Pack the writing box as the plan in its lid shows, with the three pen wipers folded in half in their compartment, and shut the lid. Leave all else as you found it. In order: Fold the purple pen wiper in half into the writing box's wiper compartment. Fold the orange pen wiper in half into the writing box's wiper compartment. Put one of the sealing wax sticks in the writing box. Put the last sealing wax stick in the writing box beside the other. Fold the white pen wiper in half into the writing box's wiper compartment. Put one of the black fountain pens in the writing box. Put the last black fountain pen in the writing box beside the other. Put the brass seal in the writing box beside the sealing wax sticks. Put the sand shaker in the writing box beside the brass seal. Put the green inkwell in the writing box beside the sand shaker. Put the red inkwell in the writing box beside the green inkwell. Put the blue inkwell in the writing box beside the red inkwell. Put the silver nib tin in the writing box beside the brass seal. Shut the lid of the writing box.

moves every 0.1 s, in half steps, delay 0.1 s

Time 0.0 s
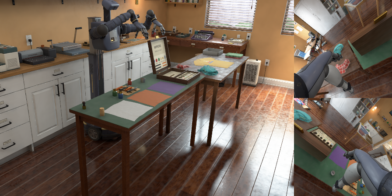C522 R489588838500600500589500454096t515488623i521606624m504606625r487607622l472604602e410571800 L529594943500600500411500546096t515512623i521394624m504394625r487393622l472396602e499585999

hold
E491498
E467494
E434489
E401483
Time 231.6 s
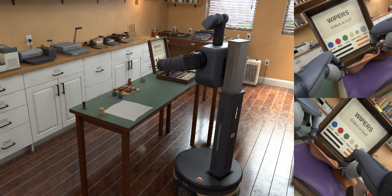C522 R571665869464591520414459531000t515536625i524548625m506548626r490543556l478542551e678623815 L553665836485588546574540447000t516463625i524452625m506454625r490457556l478458551e533624734

R521520486496506499500 L517520488e499510494
R521520486 L516520487500504497500
R520518488497504500500 L514516488
R518518491496504499500 L512514492498502499500
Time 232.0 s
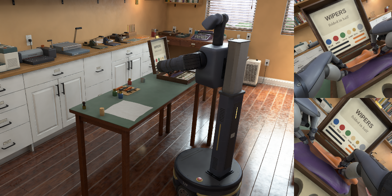C522 R576669867465592519415460535000t514536625i524548625m506548626r490543556l478542551e683624813 L556669834488588546573540445000t516463625i524452625m506454625r490457556l478458551e532626733

R511512493 L509512495
R507508495 L505508497e504514495
L503504497
hold
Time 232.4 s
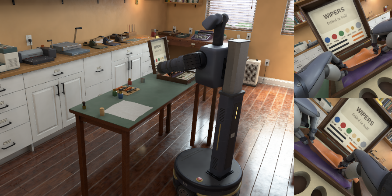C522 R577671865465592519415461536000t515536625i524548625m506548626r490543556l478542551e685624813 L558671833488588546573539444000t516463625i524452625m506454625r490457556l478458551e533629732

hold
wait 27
Rt504531486i496488494m498486491r500500501l500500501 Lt502472487i495513494m498511493r500500501
R502498501500502500500t502521493i498495498m499494495r500499504 L501498498500502500500t500482493i497506497m499504496r500501502l500500502
Rt501501498i501510500m500510498r500498508l501499504 Lt499500498i500491500m500488500r500502505l501503505
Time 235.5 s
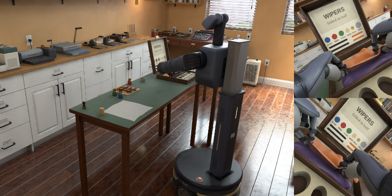C522 R577671865465592519415461536000t514536625i522549625m506548626r490543557l478542551e685624813 L558671833488588546573539444000t517463625i525452625m506454625r490457556l478458551e533629732

Rt501502499i502506500m500506499r500499506l501498505 Lt498499500i500494501m500492501r500502508l501503507
R501500498t500491499i500514500m500514500r500500503 Lt498509500i500484501m500484501
R501498498t500488501i500514500m500513501r500500502 L500498500t499513501i499486500m500486500r500501505l500500504
Ri500510500m500509500r500500502l500500502 Lt500510500i499490499m500490500r500500502
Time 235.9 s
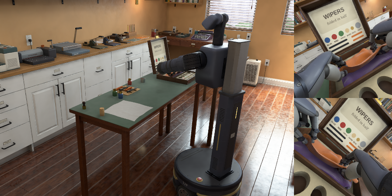C522 R578671866466592519416461537012t515534624i524560625m506561625r490541563l478540556e685624813 L558671833488588546573539444011t515466624i525439626m506439625r490459564l479461558e533628732

Rt500496500i500503500m500503500 Lt500504500i500497499m500497500r500500501l500500501
Rr500499501l500500502
Rr500499501
hold
Rl501499501
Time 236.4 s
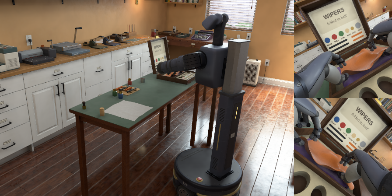C522 R578671866466592519416461537024t515527624i524566625m506566625r490540566l479539559e685624813 L558671833488588546573539444024t515473624i524433625m506433625r490460566l479461560e533628732

hold
R501498498 L501498498
R503496497t500499500i500501500 L504496498t500501500
R505492494 L505492497
R508488493t500499500i500501500m500501500 L509488495i500499500m500499500
R511484493t500499500i500501500 L512482492t500501500
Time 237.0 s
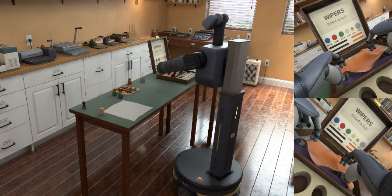C522 R579669865466592519416461537025t515527624i524567625m506567625r490540566l479539560e686623812 L559669832488588546573539444025t515473624i524433625m506433625r490460566l479461560e533628732

R512478492501498498500t500498500i500502500m500503500 L515478491t500502500i500498500m500497500
R515476491498498496500 L513476490498500496500m500498500
R516472493497500495500t500497500i500503500m500503500 L513474490497500495500t500503500i500497500m500497500
R518470494496500492500 L512470489495500493500
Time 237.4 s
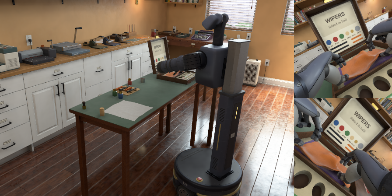C522 R582664863468593518415463537030t515524624i524569625m506570625r490540566l479539560e690620812 L562664830490589545574537443030t515475624i524431625m506430625r490460566l479461560e532627733

R516464493496500492500t500497500i500503500m500503500 L514466486493500492500t500504500i500497500m500497500
R519458492493502489500 L514458483492500491500e492478504
R521454493492502488500t500497500i500503500m500503500 L512452482490500490500t500503500i500497500m500497500e492476504
R519452495492502488500 L512450482492500488500e490476502
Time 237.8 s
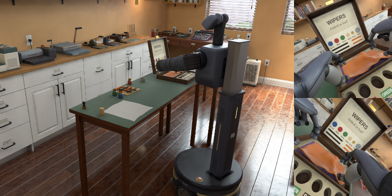C522 R586656861475596514413471539036t515521624i524573625m506573625r490540566l479539560e692616812 L565656827496592540576529442037t514479624i524427625m506427625r490460566l479461560e531623733

R518454497492502488500t500498500 L511456480492500488500e492480501
R515464497492502491500 L507466485493500492500e494484501
R508478499494502495500 L505478491495500496500
R504492501
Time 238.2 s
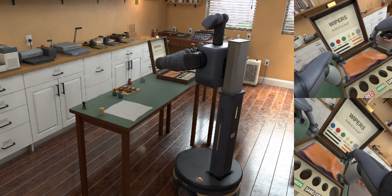C522 R590649861481598509412479542039t514520624i524574625m506574625r490540566l479539560e692612813 L567648823502593536578521441039t514480624i524426625m506426625r490460566l479461560e529619733

R500496500
L500500500
hold
L498498499
R497500497500502500500 L494498495
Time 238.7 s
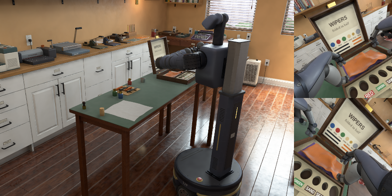C522 R590648861481598509412479542039t514520624i524574625m506574625r490540566l479539560e692612813 L567648823502594535577521440039t514480624i524426625m506426625r490460566l479461560e529619733

R492502494500504500500 L484498487498502499500
R484502485500508497500 L469498475498504499500
R476500478500512497500t501501500 L455494464497506500500
R470500473500516497500m500499500 L444492455494506501500e444492455
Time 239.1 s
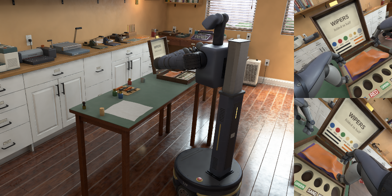C522 R587648858483598510414480547039t515520624i524574625m506574625r490540566l479539560e690612814 L561647818503594534576520438039t514480624i524426625m506426625r490460566l479461560e523620728

R467502471500516497500m499500500 L439490451494508501500e439492445
R467502468498518499500t500505500i500498500m500498500r500500499l500500499e474498510 L436490449494508501500e441490442
R467502468498518499500t500499500i500501500m500501500r500501500l500501500 L437492447494508501500
R467498471498518499500t500503500i500498500m500498500r500500499l500500499 L437490447494508501500
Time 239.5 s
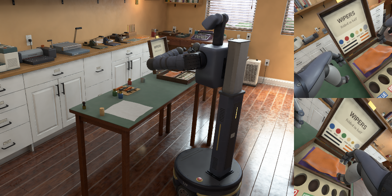C522 R580649852485598511420482558035t515523624i524573625m506573625r490540566l479539559e685612815 L548645807504595530572518433039t514480624i524426625m506426625r490460566l479461560e511618716

R467500471498518496500t500499500i500499500m500500501r500500501l500500501 L437490447494510501500
R467500471498518496500m500499500 L435490447494510501500
R467502468498518499500 L435492447494508501500e460484429
R468502469498518499500 L436492449493508502500e462478429
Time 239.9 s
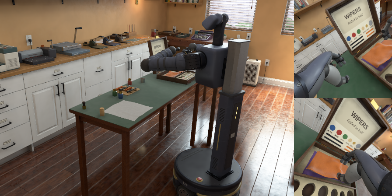C522 R573649846488599511429484568035t515522624i524572625m506572625r490540567l478539560e677614817 L534644796505596526567516428039t514480624i524426625m506426625r490460566l479461560e501616701

R468502469498518499500 L437490447493508502500
R465502470498518499500t500504500i500498500m500498500r500500498l500500499 L437490447494508501500
R465502470498518496500t500499500i500501500m500501500r500500499 L436490449496510502500
R467502471498518496500t500504500i500498500m500498500 L436492449496510502500
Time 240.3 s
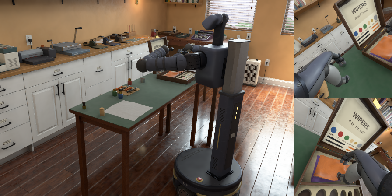C522 R566650839491599511438486577033t515523624i524571625m506571625r490540565l478539559e666615818 L521642785505597522562514423039t514480624i524426625m506426625r490460566l479461560e495613685

R467500471498518499500t500499500i500500501m501500500l501500500 L437492447494508501500
R468502469498518499500t500504500i500497500m500498500 L437490447493508502500
R468502469497518497500t500499500i500499500 L436490449495508503500e492478430
R467502471497518497500 L436490449496508502500
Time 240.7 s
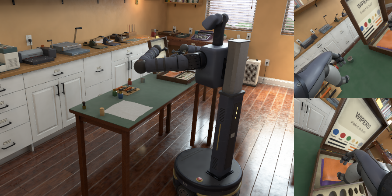C522 R559650833494599510449488585030t515525624i524570626m506570625r490540566l479539559e655617818 L507640774505598518557512419039t514480624i524426625m506426625r490460566l479461560e492610669

R467502471498518499500t500499500e444496493 L436490446494510501500
R468502469498518499500 L437490447493510502500
R467500471498516499500i500499500 L438490450495508503500
R470500473498516499500 L444492455496508502500
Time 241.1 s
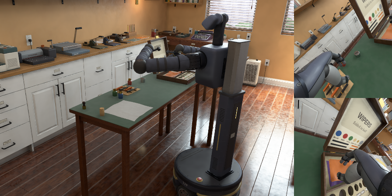C522 R552650827496599509461490591031t515524624i524570626m506570625r490540566l479539559e643617816 L494638762504599514551510415039t514480624i524426625m506426625r490460566l479461560e493607656

R475502477498514499500 L450494460496506502500
R483502483498510499500 L465494470499504502500
R489500491 L479496481499502502500
R495500496500502500500
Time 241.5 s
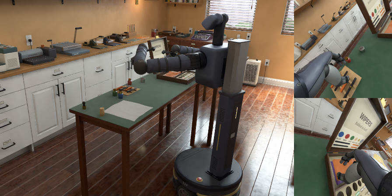C522 R548651823498600509468491594030t515524624i524569626m506570625r490540566l479539559e636617814 L486637755504599512548509413039t514480624i524426625m506426625r490460566l479461560e494606649

hold
hold
L500500500
B500500501
B500500506
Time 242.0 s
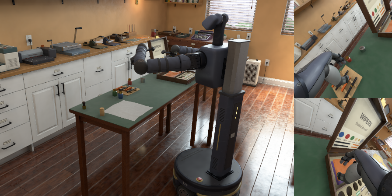C522 R548651823498600509468491594030t515524624i524569626m506570625r490540566l479539559e635617813 L485637755504599512548509413039t514480624i524426625m506426625r490460566l479461560e494606649

B500500517
B500500531
L498500496 B500500544
R497498497 L497500495 B500500554
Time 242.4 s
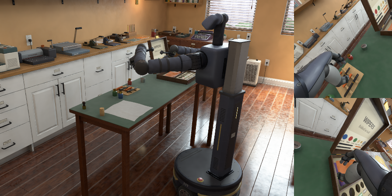C522 R540651818497600508462491592030t515524624i524569626m506570625r490540566l479539559e625617813 L482637746503599512554509416039t514480624i524426625m506426625r490460566l479461560e497606638

R497498497 B500500562
B500500569
B500500574
R500500497 L500500497 B500500578
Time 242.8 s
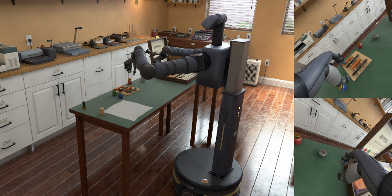C522 R517651798496600508445491583030t515524624i524569626m506570625r490540566l479539559e600617810 L473637717501599512568509428039t514480624i524426625m506426625r490460566l479461560e510606613

B500500579
B500500577
B500500573
B500500567
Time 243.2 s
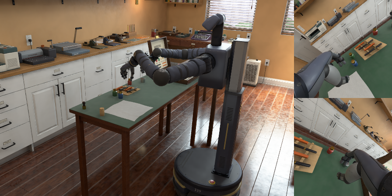C522 R495651769494600507428491569030t515524624i524569626m506570625r490540566l479539559e573617800 L471637680498599512583509445039t514480624i524426625m506426625r490460566l479461560e531606587

B500500560
R501498502 L501500502 B500500551
B500500540
R501500504 L499498504 B500500527
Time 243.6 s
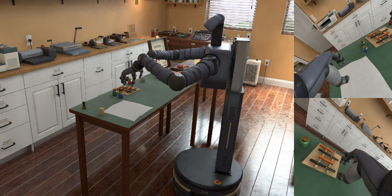C522 R483650745493600506417491555030t515524624i524569626m506570625r490540566l479539559e557617790 L474637654496599512591509460039t514480624i524426625m506426625r490460566l479461560e547606573

B500500514
R501500506 L499498506
hold
L500500502
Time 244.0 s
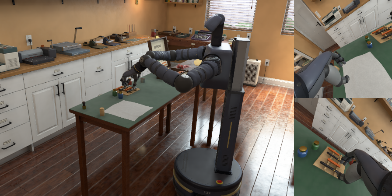C522 R481650740493600505415491552030t515524624i524569626m506570625r490540566l479539559e554617789 L476637649495599512593509463039t514480624i524426625m506426625r490460566l479461560e550606572

hold
hold
R492500502t500501500m500499500
R480500504t500499500i500499500m500501500
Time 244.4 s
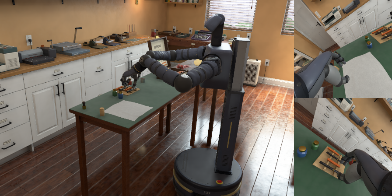C522 R481650741493600505415491552030t515524624i524569626m506570625r490540566l479539559e554617789 L475637649495599512593509463039t514480624i524426625m506426625r490460566l479461560e550606572

R462502506498498498500t500504499i500497499m500498499
R446504507497498496500t500503500i500498500m500497500
R435510510497498496500t500506499i500497499
R431514510t500500501i500499501
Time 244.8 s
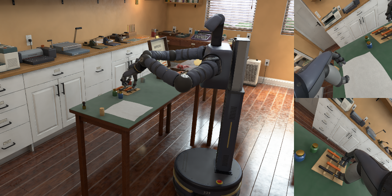C522 R472651742495600504415494552025t515527624i524567625m506568625r490540566l479539559e551616784 L476637649495599511593509463039t514480624i524426625m506426625r490460566l479461560e550606572

R433518510498500498500t500502500i500498500m500499500
R437520509497498496500t501508498i499495499m500496498r500501498l500500498
R440524508t500501500i500498500m500499500r500500501l500500501
R447528509498500498500t500504499i500497499m500498499r500500499l500500499
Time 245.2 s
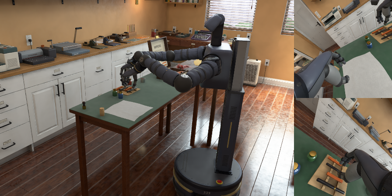C522 R458655744498600502414497551016t516532623i523563625m506565624r490541565l479539558e547616775 L475637649495599511593509463039t514480624i524426625m506426625r490460566l479461560e550606572

R453534508498500498500t499497501i500501500m500501501r500500501l500500501
R457538507t500504500i500498500m500498500r500500499l500500499
R464544505500500500500t500498501i500502501m500501501r500500501l500500501
R474546503500500500500t500505499i500498500m500498500r500500499l500500499
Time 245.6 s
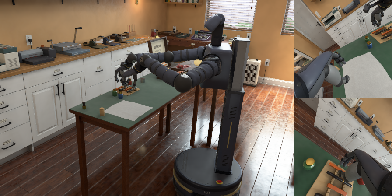C522 R448663746499600501414499551015t516533624i523562625m506564625r490540565l479539559e544616764 L475637649495599511593509463039t514480624i524426625m506426625r490460566l479461560e550606572

R484538501500500500500t499497501i500501501m500500501r500500501l500500501
R490524502i500501500
hold
hold
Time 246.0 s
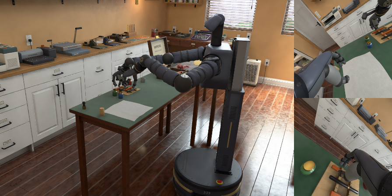C522 R445670746500600500414500551017t515531624i523563625m506564626r490540566l478539559e543617758 L475637649495599511593509463039t514480624i524426625m506426625r490460566l479461560e550606572

R500500500
hold
hold
R500502500
R500504500
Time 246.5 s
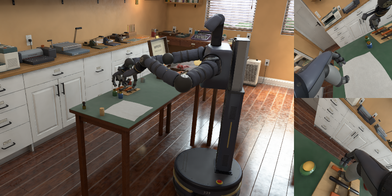C522 R445670746500600500414499551018t515530625i523563625m506564626r490540566l478539560e543617758 L475637649495599511593509463039t514480624i524426625m506426625r490460566l479461560e550606572

R500508500
R500512500
R500514500
R500516500498500500500
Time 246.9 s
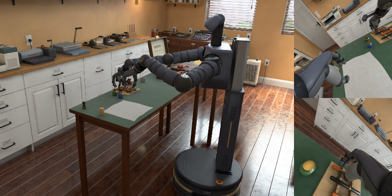C522 R445672746500600501414500551018t515530625i523563625m506564626r490540566l478539560e544618757 L475637649495599511593509463039t514480624i524426625m506426625r490460566l479461560e550606572

R500516500
R502514502
R500508500
R500506500
